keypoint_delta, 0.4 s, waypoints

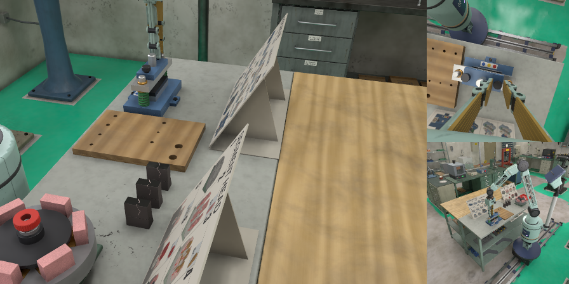R -168 506 1278, 0 100 0, 15 0 99, 33. Base. Camera 1515, 1 56 83, 100 -2 0

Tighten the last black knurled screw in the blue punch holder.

R501500499529501500469501502 B500500500
